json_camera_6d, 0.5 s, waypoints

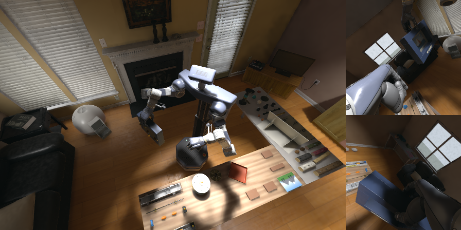R -179 58 1065, 3 61 79, -70 58 -42, 48, tips 15 16 124, 21 78 125, 4 81 125, -12 77 121, -28 77 109. L 123 229 1036, -34 60 73, 94 14 32, 0, tips 21 -44 80, 17 -47 124, 6 -43 74, -10 -40 66, -22 -38 60. Base. Camera 1587, -3 -61 -79
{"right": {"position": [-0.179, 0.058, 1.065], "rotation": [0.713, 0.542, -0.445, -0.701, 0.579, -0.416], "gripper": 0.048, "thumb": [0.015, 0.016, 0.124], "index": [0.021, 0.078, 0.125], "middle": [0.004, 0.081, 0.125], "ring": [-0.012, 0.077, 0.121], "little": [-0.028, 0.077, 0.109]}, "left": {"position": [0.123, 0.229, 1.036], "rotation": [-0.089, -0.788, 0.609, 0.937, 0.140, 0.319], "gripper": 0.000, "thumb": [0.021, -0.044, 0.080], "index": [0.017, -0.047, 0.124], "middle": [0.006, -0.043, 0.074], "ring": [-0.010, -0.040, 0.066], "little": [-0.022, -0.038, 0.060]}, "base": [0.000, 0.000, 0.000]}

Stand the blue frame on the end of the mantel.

{"right": {"position": [-0.179, 0.057, 1.063], "rotation": [0.713, 0.544, -0.444, -0.701, 0.578, -0.417], "gripper": 0.033, "thumb": [0.016, 0.058, 0.109], "index": [0.020, 0.055, 0.120], "middle": [0.005, 0.067, 0.122], "ring": [-0.011, 0.070, 0.120], "little": [-0.029, 0.075, 0.109]}, "left": {"position": [0.123, 0.229, 1.036], "rotation": [-0.089, -0.789, 0.608, 0.937, 0.141, 0.319], "gripper": 0.000, "thumb": [0.021, -0.044, 0.080], "index": [0.017, -0.048, 0.125], "middle": [0.006, -0.044, 0.075], "ring": [-0.010, -0.040, 0.066], "little": [-0.022, -0.038, 0.060]}, "base": [0.008, -0.028, -0.123]}
